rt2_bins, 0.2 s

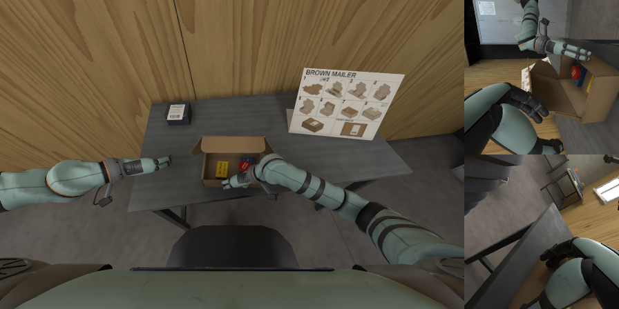R 331 -14 850, 20 9 -98, -9 99 7, 78, tips 12 -6 104, 18 84 105, 4 84 105. L 351 225 1006, 70 -12 -71, -4 98 -21, 34, tips 13 -16 104, 18 -63 105, 4 -63 106. Base. Head 0 53. Camera 98 1 1424, 55 0 -83, 0 -100 0

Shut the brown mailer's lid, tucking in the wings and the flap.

0 120 122 129 128 128 128 26 128 131 128 128 124 128 128 124 128 133 118 125 126 119 119 148 128 128 128 128 128 128 128 128 128 128 128 128 128 128
